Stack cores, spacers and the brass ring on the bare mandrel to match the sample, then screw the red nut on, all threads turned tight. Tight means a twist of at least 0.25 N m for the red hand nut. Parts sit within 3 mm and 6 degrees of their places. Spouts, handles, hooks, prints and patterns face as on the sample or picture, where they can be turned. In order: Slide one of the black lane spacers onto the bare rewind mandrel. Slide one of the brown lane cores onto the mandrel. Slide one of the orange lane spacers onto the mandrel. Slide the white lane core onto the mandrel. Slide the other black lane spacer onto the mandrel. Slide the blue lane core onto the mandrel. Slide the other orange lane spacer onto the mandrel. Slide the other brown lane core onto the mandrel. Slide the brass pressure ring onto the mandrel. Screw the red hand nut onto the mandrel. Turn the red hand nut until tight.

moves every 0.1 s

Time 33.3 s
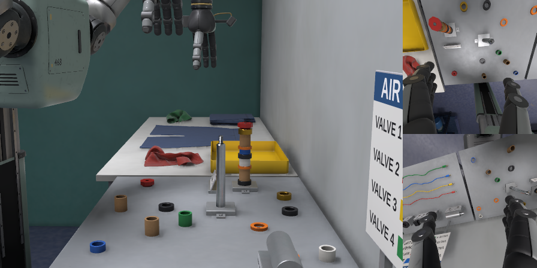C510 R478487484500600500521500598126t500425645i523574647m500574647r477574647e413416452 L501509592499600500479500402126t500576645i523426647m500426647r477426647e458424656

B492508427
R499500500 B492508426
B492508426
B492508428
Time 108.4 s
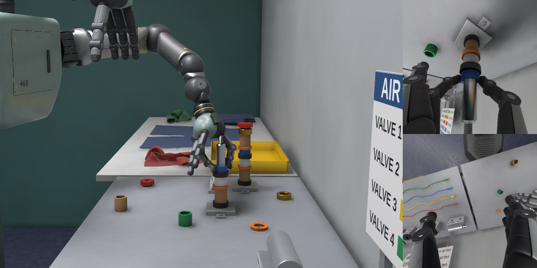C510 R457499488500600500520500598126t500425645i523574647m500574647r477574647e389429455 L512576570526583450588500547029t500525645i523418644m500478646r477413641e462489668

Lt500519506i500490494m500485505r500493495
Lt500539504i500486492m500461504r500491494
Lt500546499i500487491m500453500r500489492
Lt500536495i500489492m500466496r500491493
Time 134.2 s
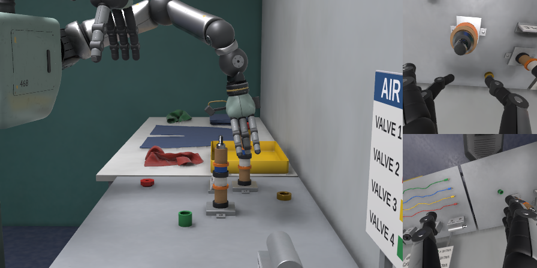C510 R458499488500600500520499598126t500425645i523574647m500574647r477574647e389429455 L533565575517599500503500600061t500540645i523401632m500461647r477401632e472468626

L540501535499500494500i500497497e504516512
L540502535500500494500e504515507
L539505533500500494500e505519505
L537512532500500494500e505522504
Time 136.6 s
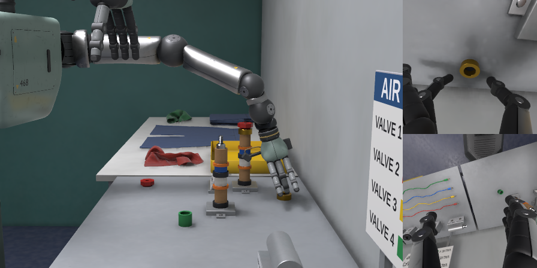C510 R457499488500600500520500598126t500425645i523574647m500574647r477574647e389429455 L562599598530595499503500600064t500542645i523398629m500460647r477398629e478499628

L498512500t500495500m500505500
L498513500m500505500
L498510499t500495500m500505500
Lt500495500m500505500
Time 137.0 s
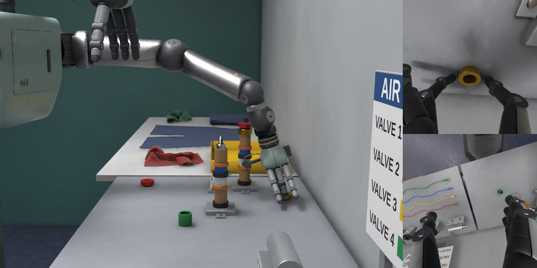C510 R457499488500600500520500598126t500425645i523574647m500574647r477574647e389429455 L561605598530595499503500600054t500537645i523398629m500466647r477398629e478502627

L499501500t500495500m500505500
Lt500495500m500505500
Lt500495500m500505500
Lt500495500m500505500
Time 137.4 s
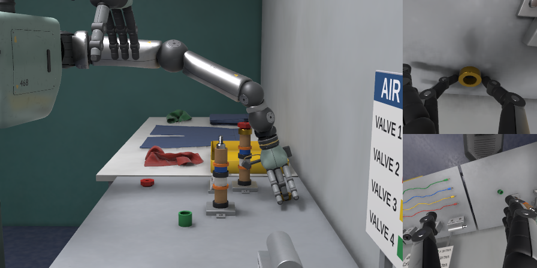C510 R457499488500600500520500598126t500425645i523574647m500574647r477574647e389429455 L561605598530595499503500600043t500532645i523398629m500471647r477398629e478503627

Lt500495500m500505500
Lt500494500m500499500
Lt500497499m500505499
Lt500494498i500501502m500511497r500502502
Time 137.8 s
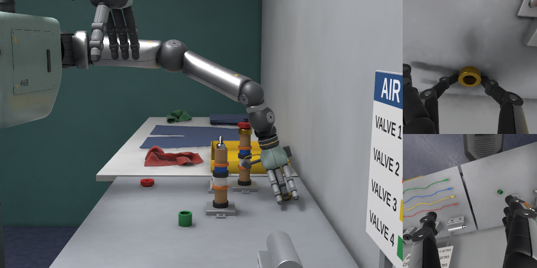C510 R457499488500600500520500598126t500425645i523574647m500574647r477574647e389429455 L561605598530595499503500600040t500529645i523398629m500471647r477398629e478503627

Lt500493497i500504504m500516495r500506505
Li500506505m500515496r500507506
Lt500491498i500506505r500507505
L498497500i500506505r500506505
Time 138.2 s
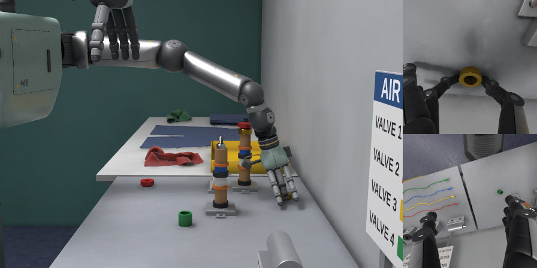C510 R457499488500600500520500598126t500425645i523574647m500574647r477574647e389429455 L561605598530595499503500600038t500529645i523403634m500474646r477405636e478503627

L498495500i500506505r500507505
L499492501i500507505r500507504
L499487501i500507504r500505504
L497482499i500506504r500505503
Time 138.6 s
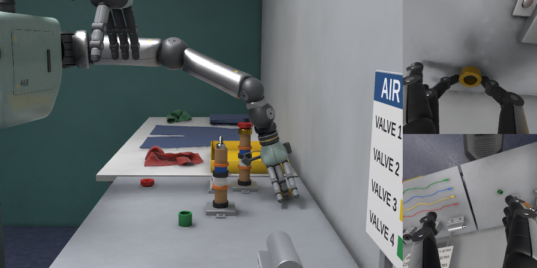C510 R457499488500600500520500598126t500425645i523574647m500574647r477574647e389429455 L561601598530595499503500600038t500529645i523412640m500474646r477412640e478501628

L493472497i500506504r500505503
L487464494i500506504r500503502
L479460489i500503502r500502501e497471511
L472461485
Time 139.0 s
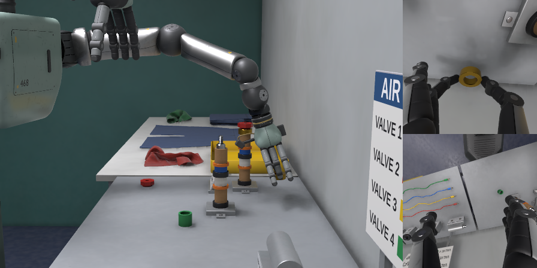C510 R457499488500600500520500598126t500425645i523574647m500574647r477574647e389429455 L555586594530595499503500600038t500529645i523416643m500474646r477416643e477490634

L470461484
L470461484i500498499r500501500
L470461483
L470462483i500498499r500502501
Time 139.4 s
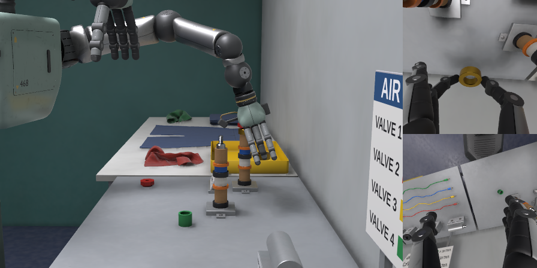C510 R457499488500600500520500598126t500425645i523574647m500574647r477574647e389429455 L542570587530595499503500600038t500529645i523414642m500474646r477418643e474480640

L470462483i500497498r500503501e494477500
L470462483e494476498
L470461483e493475496
L469462483r500502501e491471493
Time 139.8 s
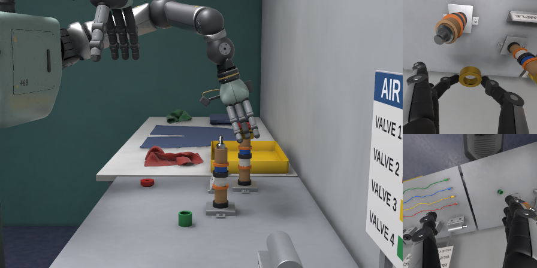C510 R457499488500600500520500598126t500425645i523574647m500574647r477574647e389429455 L529553579530595499503500600038t500529645i523413641m500474646r477421644e470469641

L468468482e489468489
L468475482e489471488
L471485484e493482490
L475492487
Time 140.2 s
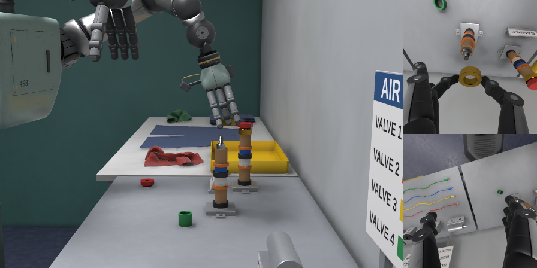C510 R457499488500600500520500598126t500425645i523574647m500574647r477574647e389429455 L517544572530595499503500600038t500529645i523413642m500474646r477422645e465457637

L482498491
L489499494
hold
L498499500
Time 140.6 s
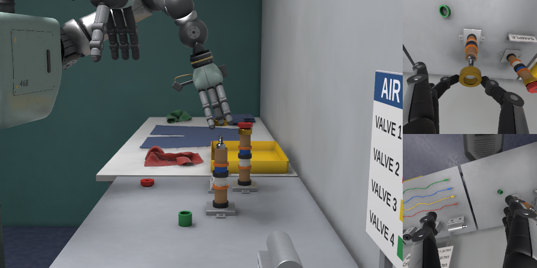C510 R457499488500600500520500598126t500425645i523574647m500574647r477574647e389429455 L513544569530595499503500600038t500529645i523413642m500474646r477422645e465456636

hold
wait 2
L499505500
L499511501
L499516501
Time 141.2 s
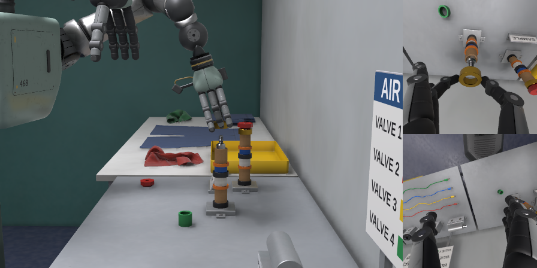C510 R457499488500600500520500598126t500425645i523574647m500574647r477574647e389429455 L513547569530596499503500600038t500529645i523413642m500474646r477422645e466457636

L499518501
L499517501
L499515501
L499513500
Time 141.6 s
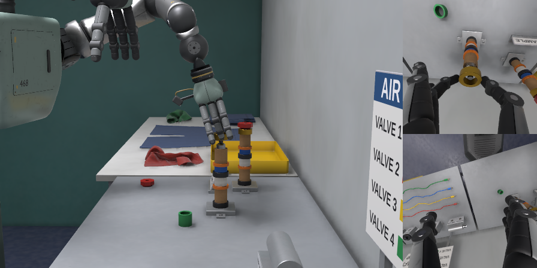C510 R457499488500600500520500598126t500425645i523574647m500574647r477574647e389429455 L513555570530596499503500600038t500529645i523413642m500474646r477422645e468462636

L499512500
L499510501
L499507501e502502496
L499504501
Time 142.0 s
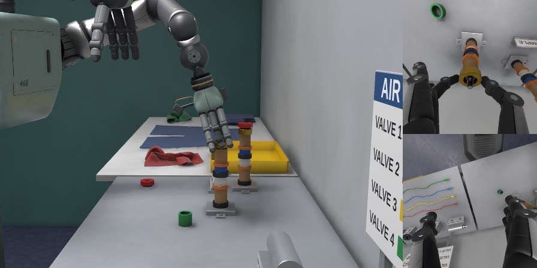C510 R457499488500600500520500598126t500425645i523574647m500574647r477574647e389429455 L513560570530596499503500600038t500529645i523413642m500474646r477422645e469464635

hold
L498499500
hold
Lt500493499m500511498
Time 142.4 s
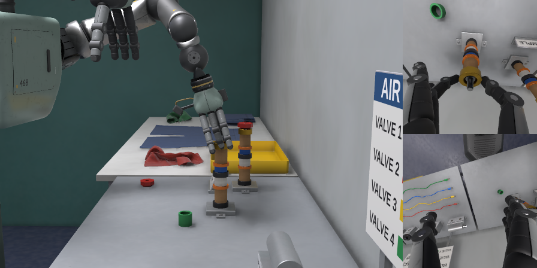C510 R457499488500600500520500598126t500425645i523574647m500574647r477574647e389429455 L513560570530595499503500600038t500529645i523413642m500474646r477422645e469464635

L499499500500499500500t500498499i500499500m500504499
L498499500t500501500m500499500
L492497501
L484495502500501500500m500499500
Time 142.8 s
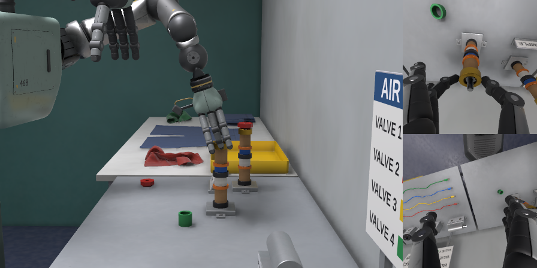C510 R457499488500600500520500598126t500425645i523574647m500574647r477574647e389429455 L512560570530596499502500600041t500531645i523413641m500472647r477422645e469464635

L473495506500500500500t500501500i500502501m500499500
L464497512500498501500t500503500i500498499m500496500r500495498
L462504521499492503500t500507500i500491494m500493500r500486492e494499518
L467512530498485504500t500510500i500489492m500490500r500485491e495504522
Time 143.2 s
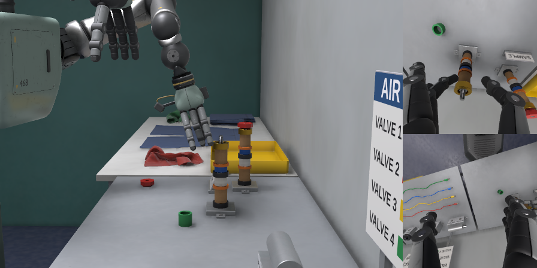C510 R457499488500600500520499598126t500425645i523574647m500574647r477574647e389429455 L498559575528596500497501600046t500533645i523410640m500469647r477417643e467462641

L470518536498483505500t500511500i500493495m500490500r500487491e496512528
L472521538497483505500t500508500i500496496r500488491e494514531
L472522539497483505500i500496497
L472521539498483505500t500502500i500496497m500498500r500494496
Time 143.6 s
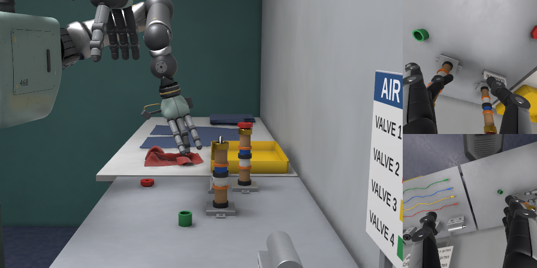C510 R457499488500600500520500598126t500425645i523574647m500574647r477574647e389429455 L486568591521598502472504596065t500542645i523405636m500460647r477402632e464467655

L471522540498482506500i500495496r500496497
L472521539497483505500
L472522540498483505500i500496496
L472522539498483505500i500496497r500498498
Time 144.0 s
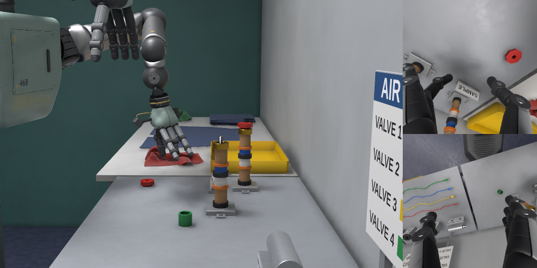C510 R457499488500600500520499598126t500425645i523574647m500574647r477574647e389429455 L475577606514599503450505587066t500543645i523401632m500459647r477399631e457477672

L472522540498483506500e471520538
L473521539498483505500
L473521537498483505500
L474521535498484505500
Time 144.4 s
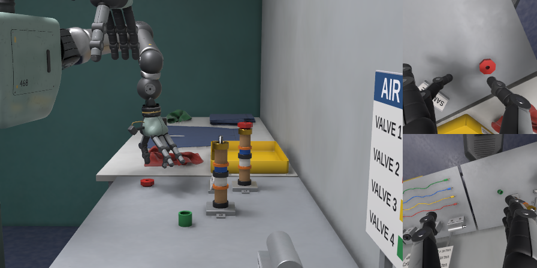C510 R457499488500600500520500598126t500425645i523574647m500574647r477574647e389429455 L461587625504600501427502568066t500543645i523398629m500459647r477399631e442487688

L480523527498488503500e467525524
L488523516499493502500e481521513
L494518508e494514504
L498511502501499500500e500508501
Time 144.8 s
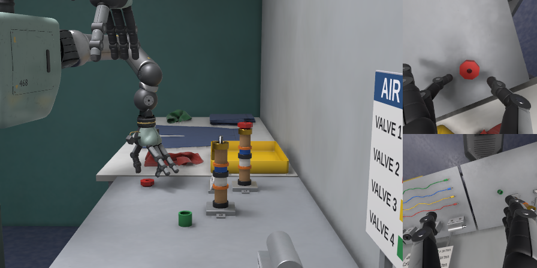C510 R457499489500600500520500598126t500425645i523574647m500574647r477574647e389429455 L455597633500600500419500559066t500543645i523397629m500459647r477399631e432496696

L499504499
hold
hold
hold
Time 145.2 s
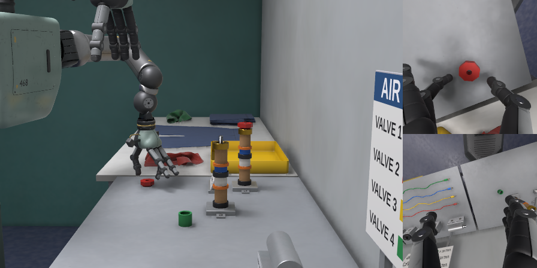C510 R457499488500600500520500598126t500425645i523574647m500574647r477574647e389429455 L455598633500600500419500558066t500543645i523397629m500459647r477399631e432497695

hold
hold
hold
L500500499
L500500498
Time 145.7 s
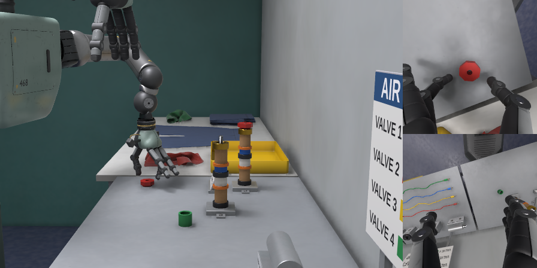C510 R457499488500600500520500598126t500425645i523574647m500574647r477574647e389429455 L455599633500600500419500558066t500543645i523397629m500459647r477399631e433497695

hold
hold
hold
L498502498t500497500m500503500r500498498
L498505497500501500500t500495500m500505500
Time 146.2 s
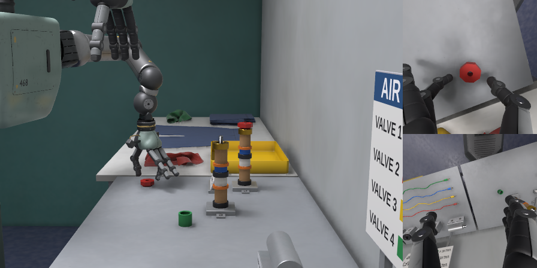C510 R457499488500600500520500598126t500425645i523574647m500574647r477574647e389429455 L455599633500600500419500558066t500543645i523397629m500459647r477399631e433497695

L498509496
L498511496t500495500m500505500
L499509497t500495500m500505500
L499505499t500495500m500505500e500507501
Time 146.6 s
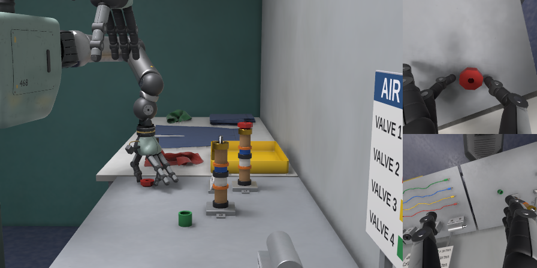C510 R457499488500600500520500598126t500425645i523574647m500574647r477574647e389429455 L455604631500600501419500559053t500537645i523397629m500466647r477400631e436498693

Lt500495500m500505500e498506501
L498500500t500495500m500505500
Lt500495500m500505500
Lt500495500m500505500
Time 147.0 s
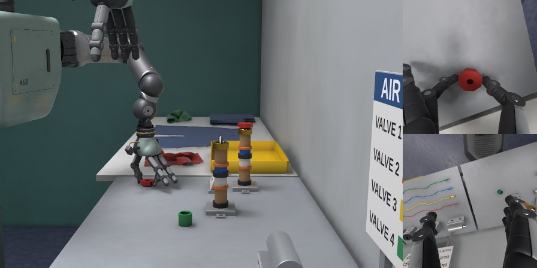C510 R457499488500600500520500598126t500425645i523574647m500574647r477574647e389429455 L455604631500600500419500559043t500532645i523397629m500471647r477400631e436499693

Lt500495500m500506500
Lt500497499m500505499
Lt500493498i500504503m500512496r500500499
Lt500488497i500506505m500519494r500503503
Lt500487496i500506505m500520493r500506505
